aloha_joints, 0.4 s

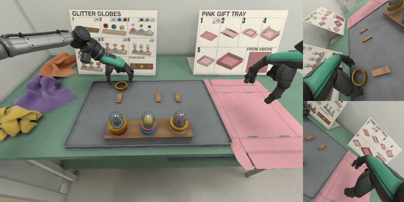R joints 146 93 -116 132 -103 74 -142, 453 -310 172, 0 0 -100, 100 5 0, 69, tips 15 5 124, 24 89 125, 6 89 126, -10 40 66, -22 40 59. L joints 110 33 -113 62 138 -56 -62, 645 143 48, 0 0 -100, -27 96 0, 75, tips 16 -2 125, 24 -92 125, 6 -92 125, -10 -40 66, -21 -40 59. Torso joints 175. Base. Head 0 35. Camera 180 0 416, 68 0 -74, 0 -100 0
[1.925, 0.582, -1.971, 1.079, 2.411, -0.973, -1.090, 0.78, 0.016, -0.002, 0.125, 0.024, -0.092, 0.125, 0.006, -0.092, 0.125, -0.010, -0.040, 0.066, -0.021, -0.040, 0.059, 2.543, 1.623, -2.033, 2.298, -1.791, 1.294, -2.482, 0.72, 0.015, 0.005, 0.124, 0.024, 0.089, 0.125, 0.006, 0.089, 0.126, -0.010, 0.040, 0.066, -0.022, 0.040, 0.059, 0.175, 0.000, 0.000, 0.000, -0.002, 0.612]

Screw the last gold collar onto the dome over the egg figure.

[1.909, 0.584, -1.966, 1.078, 2.408, -0.959, -1.102, 0.79, 0.015, -0.002, 0.125, 0.023, -0.092, 0.125, 0.007, -0.092, 0.125, -0.010, -0.040, 0.066, -0.021, -0.040, 0.059, 2.543, 1.622, -2.033, 2.298, -1.791, 1.294, -2.482, 0.72, 0.015, 0.004, 0.124, 0.024, 0.089, 0.125, 0.006, 0.089, 0.126, -0.010, 0.040, 0.066, -0.021, 0.040, 0.059, 0.175, 0.000, 0.000, 0.000, -0.004, 0.614]
